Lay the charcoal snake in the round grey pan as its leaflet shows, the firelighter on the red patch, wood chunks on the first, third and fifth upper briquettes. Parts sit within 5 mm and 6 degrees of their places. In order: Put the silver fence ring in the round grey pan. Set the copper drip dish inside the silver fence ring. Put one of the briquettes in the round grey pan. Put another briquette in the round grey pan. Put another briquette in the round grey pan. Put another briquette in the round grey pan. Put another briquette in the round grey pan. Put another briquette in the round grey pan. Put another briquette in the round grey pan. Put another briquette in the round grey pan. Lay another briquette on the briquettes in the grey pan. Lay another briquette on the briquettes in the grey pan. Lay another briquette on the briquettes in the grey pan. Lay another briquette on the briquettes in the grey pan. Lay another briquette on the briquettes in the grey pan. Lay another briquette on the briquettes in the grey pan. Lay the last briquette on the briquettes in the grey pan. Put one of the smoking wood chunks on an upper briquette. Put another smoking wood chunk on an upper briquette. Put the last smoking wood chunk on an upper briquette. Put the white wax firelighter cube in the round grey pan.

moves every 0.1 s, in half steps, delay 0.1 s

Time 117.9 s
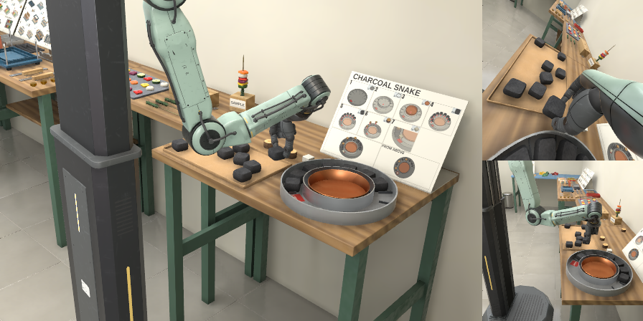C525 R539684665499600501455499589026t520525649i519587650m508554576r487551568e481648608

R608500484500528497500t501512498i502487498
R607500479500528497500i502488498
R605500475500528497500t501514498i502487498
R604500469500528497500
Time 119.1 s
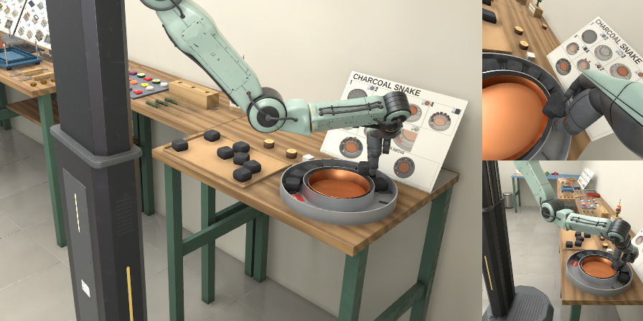C525 R605684638499600501512499599027t520525649i519587650m508554575r487552567e521628602

R538520448500508497500
R521524468
R509522487498502499500
R502514497498502499500
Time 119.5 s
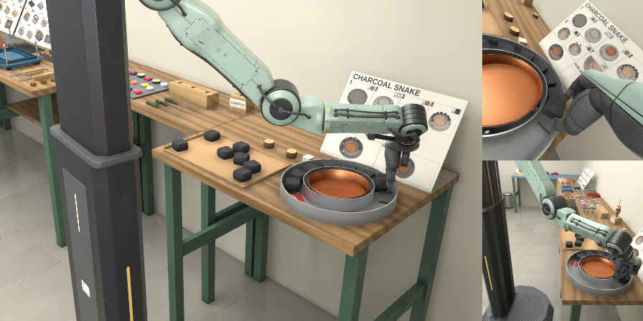C525 R614688627499600501518499598027t520525649i519587650m508554575r487552567e528621597

hold
hold
R500498500498500499500
hold
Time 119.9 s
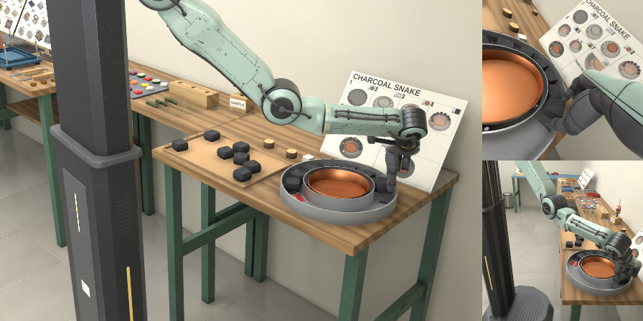C525 R614690626500600501519500598027t520525649i519587650m508554575r487552567e529620597

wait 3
R499500502
R500500503
hold
hold
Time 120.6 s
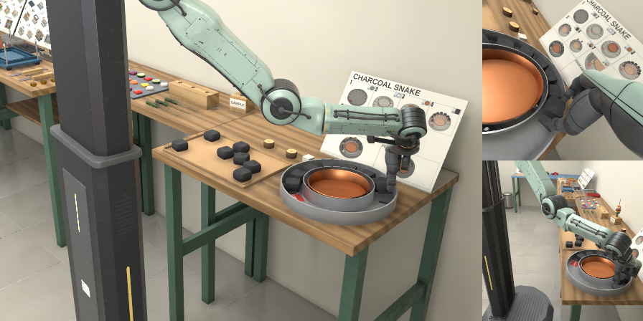C525 R614690627500600500519500598027t520525649i519587650m508554575r487552567e528621597

hold
R500514500
R500528500
R500530500
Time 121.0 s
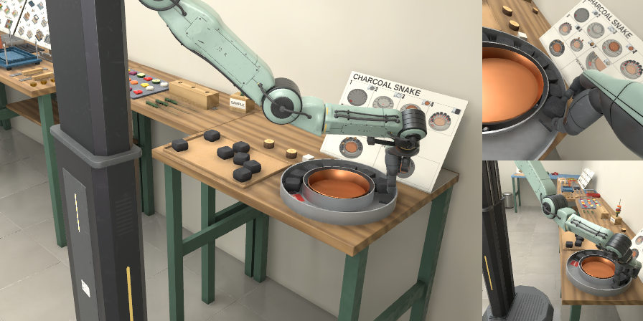C525 R614692627500600500519500598027t520525649i519587650m508554575r487552567e529620597

R500528500
R500522500
R500514500t500511498i502489498
R500506500
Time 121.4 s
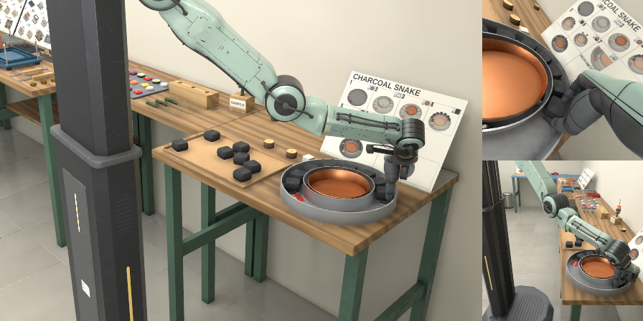C525 R615698627500600500519500598027t520525649i519587650m508554575r487552567e531618597

hold
R500500500
Rt500512498i501487498
Rt500509498i501490498
Rt500503500i500497500
Rt500499500i501500500
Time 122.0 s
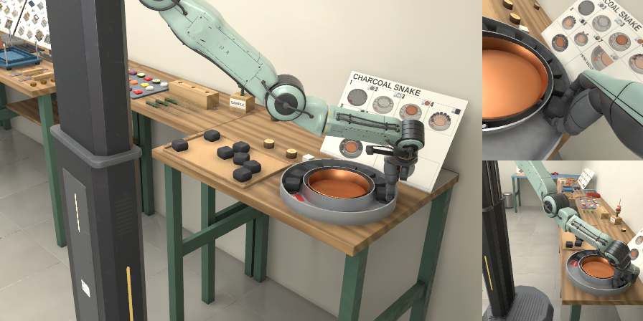C525 R615698627500600500519500598028t519524649i519587650m508554575r487552567e531618597

Ri500501500
Ri500501500
Rt500499500i500501500
Rt500498500i500502500
hold
R500498500t500499500m500500501r500500501
R498484499m500499506r500498505
R497468500t500501500m500499507r500497508
R487458508501498498500m500500507r500497508
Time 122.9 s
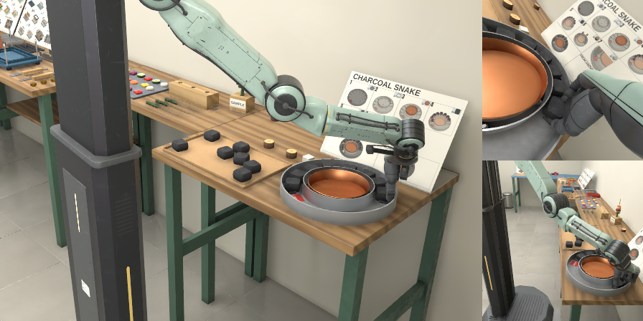C525 R615697627500600500519500598032t519521649i520590650m508554577r487551569e530619597

R473454520501496498500m500500507r500499506
R457460533501492498500i500499500m500499506r500500504
R441470544500488497500m500499505r500500503
R428482552498486496500
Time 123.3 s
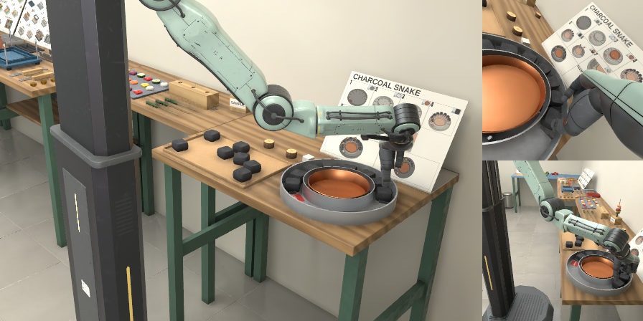C525 R607687632502600501515499599030t519522649i520590650m508553588r487549578e519629600

R419490560498482496500
R417496563501480496500
R414500564502478494500
R414502564502476494500
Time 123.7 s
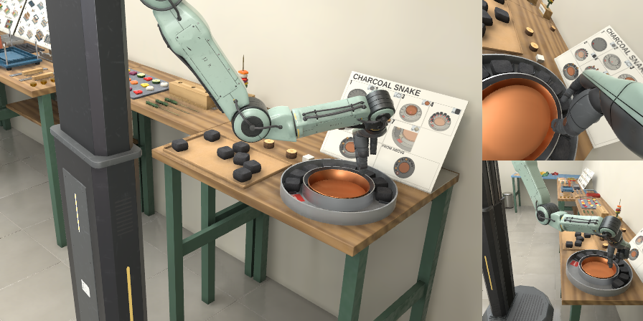C525 R593684643507600500503500600030t519522649i520590650m508552589r487548580e508637604

R415502562500476493500
R415502562500476493500
R415502562502474494500
R417500561505474494500
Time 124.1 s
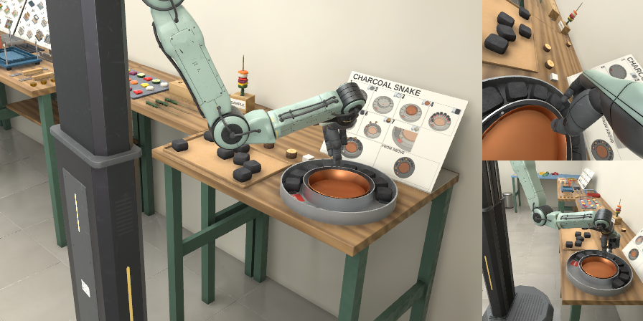C525 R572684659514599502483500598030t519522649i520590650m508552589r487548580e491645608

R417500561505474494500
R417502561503474492500
R417502561503474492500
R417500561505474494500
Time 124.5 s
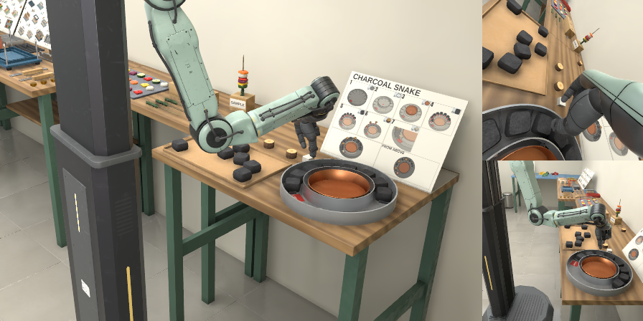C525 R553685673519598507463500593030t519522649i520590650m508552589r487548580e480648609

R417500561505474494500
R419500560505476494500
R419500560506478495500
R417502561506478495500
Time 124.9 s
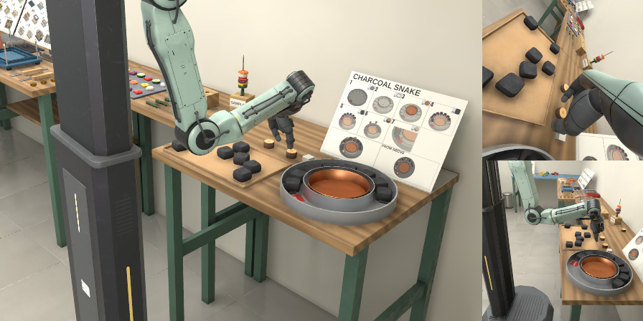C525 R537684685523596513448501586030t519522649i520590650m508552589r487548580e474649610

R418500559506478495500
R421502559505480496500
R425502557507484497500
R436508548506488499500
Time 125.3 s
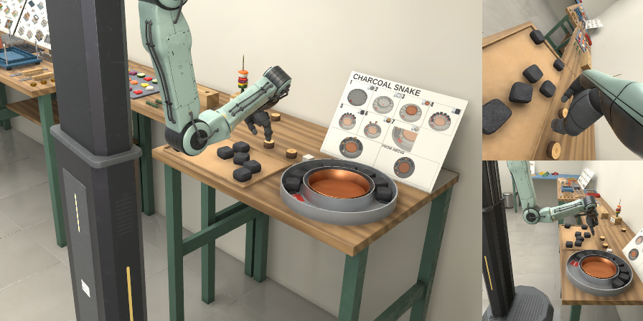C525 R519685698525595520435501576030t519522649i520590650m508552589r487548580e468650610

R450514538503490500500
R467516525503492500500
R483516513
R495514504
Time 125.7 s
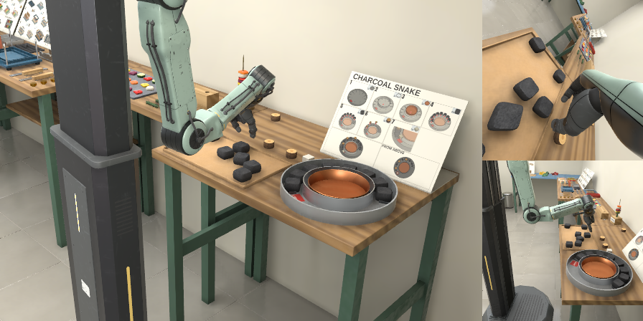C525 R507687707525594524429501571030t519522649i520590650m508552589r487548580e465650610

hold
R500500500
hold
Rt500499500i500501500
R502512501t500497500i500503500
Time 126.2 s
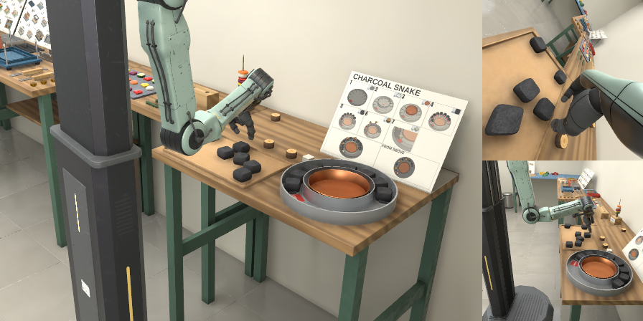C525 R507689708524594525429500571030t519522649i520590650m508552589r487548580e465650610

R502530501500498500500
R502538501
R500536500
R500528500
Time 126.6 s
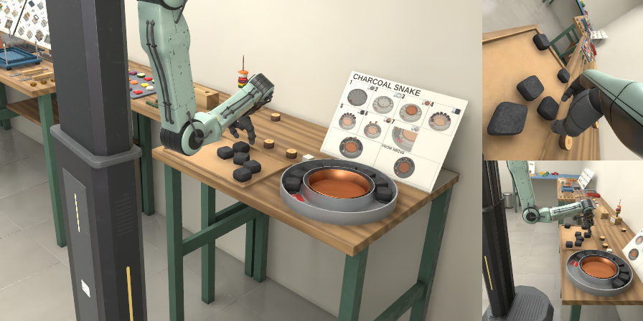C525 R507694708524594525428500570034t519520649i520592650m508553589r487548580e465650610

R500520500
R500510500
hold
hold
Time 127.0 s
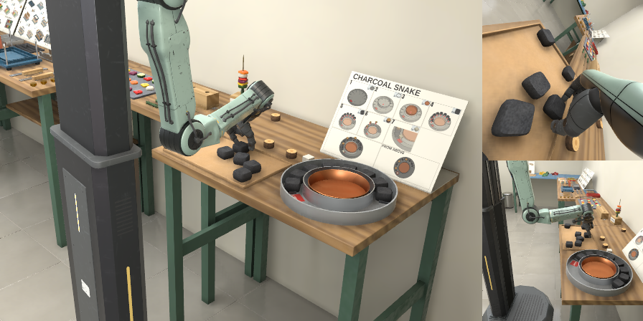C525 R507699708524594525429500570034t519520649i520593650m508553589r487548580e464651610

Rt500502500i500498500
Rt500505500i500495500
Rt500506500i500494500
Rt500505500i500494500
Rt500502500
Rt501512498i502487497m500500498r500500498
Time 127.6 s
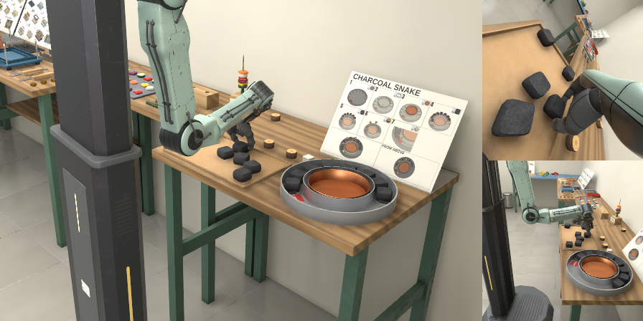C525 R507699708524594525428500570027t519524649i520588651m508553589r487548580e464651609

Rt502522495i503478494m500500496r500500496
R500488500t502521495
R501472498t501520496i502482496m500500496r500500496
R509452494t501518496i502483496m500500496r500500497
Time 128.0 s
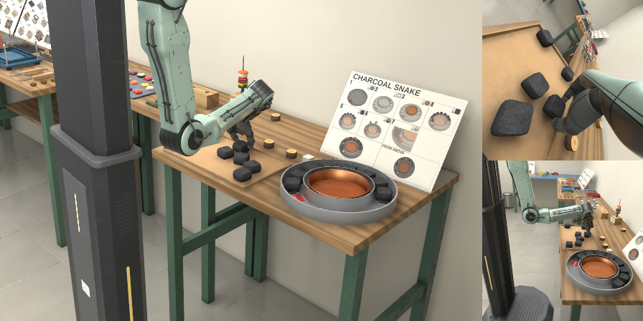C525 R507696708524594525428500570025t519525649i520586650m508553585r487548575e465650610

R520440490i502484496m500500496r500500497
R533440482500502500500t501516497i502485497m500500496r500501497
R546446474m500500496r500501497
R562458469499504502500i502485497r500501497
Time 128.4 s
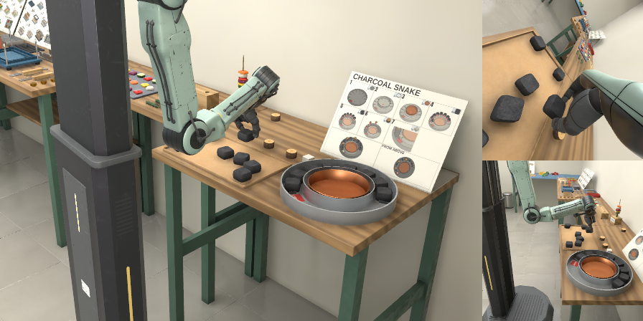C525 R512685705524594525429500570026t519525649i520586650m508553580r487549572e467650611

R575472461499506502500t501515497i502486497m500500497r500501497
R583486454498508499500m500501497
R588494453498508499500
R590498451498508499500r499502499
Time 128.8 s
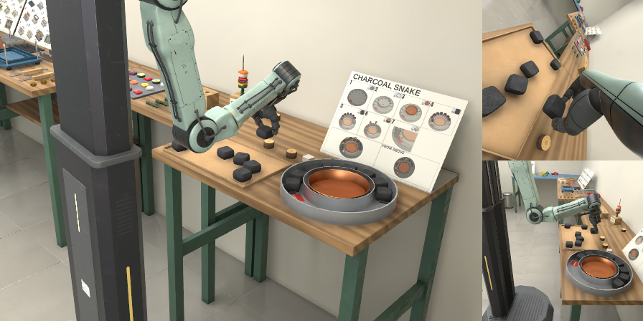C525 R532679694525594524433499574026t519525649i519586650m508554576r487550568e475649613

R590500451498508499500
R590502451498508499500
R590500451498510499500
R590498451498510499500
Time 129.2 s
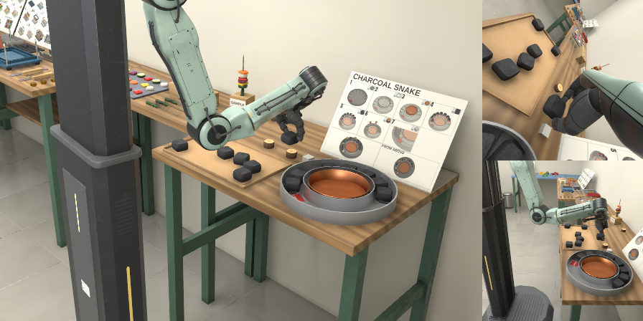C525 R549679685526594523437499577026t519525649i519586650m508554576r486552568e482647613

R590500451498510499500
R590500451498510499500
R590500451498510499500
R588500453498510499500
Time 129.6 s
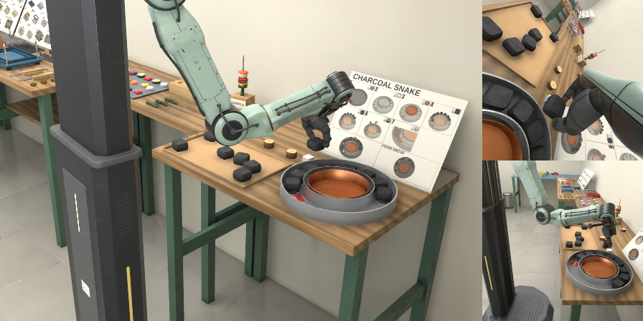C525 R569679674528594520443499582026t519525649i519586650m508554576r486552568e494643612

R587500452498508499500
R588498450500508500500
R590498451500508500500
R588500453498508499500
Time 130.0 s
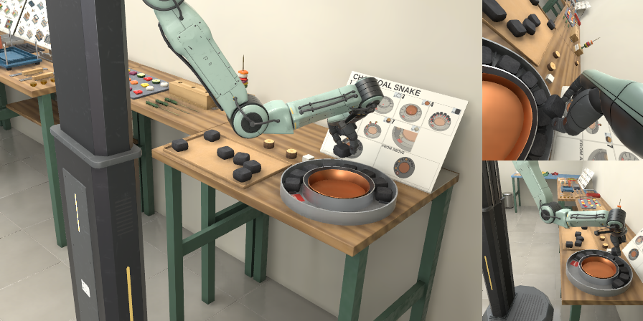C525 R589679663528594519448499585026t519525649i519586650m508554576r486552568e508636610

R582502455498508499500
R570506462500506497500
R554510470
R536514481498502499500
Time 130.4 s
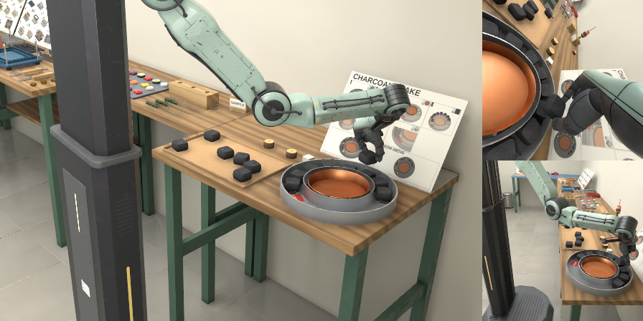C525 R606680653529594517452499588026t519525649i519586650m508554576r486552568e522626607

R520516490498502499500
R506510495
hold
R499500502
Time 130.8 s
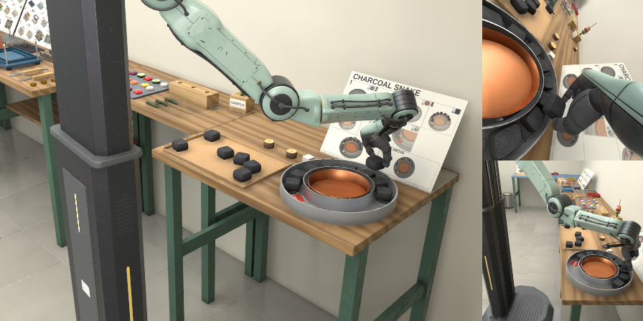C525 R610683651530594517452499588026t519525649i519586650m508554576r486552568e527622606

hold
hold
R500510500
R500524500498502499500
